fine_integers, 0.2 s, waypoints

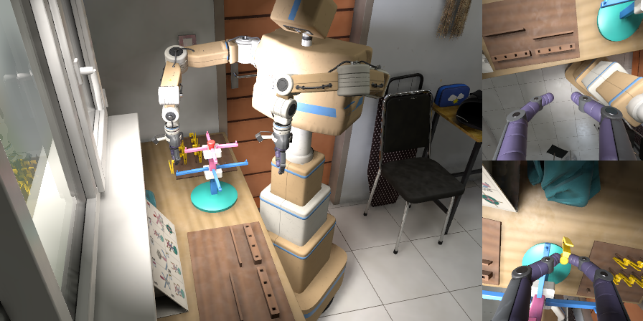R 416 -355 208, -1 -4 -100, -47 -88 4, 6, tips 0 -10 145, 0 13 145. L 356 119 349, 0 0 -100, -72 -70 0, 27, tips 0 22 146, 0 -22 147. Base. Camera 1355 735 1177, -65 -51 -57, -62 79 -1
41585,-35510,20832,30041,-7593,-31,632,0,-959,14480,0,1333,14537,35645,11946,34931,28895,-12255,86,2722,0,2182,14597,0,-2200,14698,0,0,0

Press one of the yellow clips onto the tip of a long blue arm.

42484,-34367,20862,30414,-6016,120,0,0,1949,12614,0,-2965,11546,35617,11918,34949,28829,-12486,36,2756,0,2225,14569,0,-2141,14606,-6,5,16
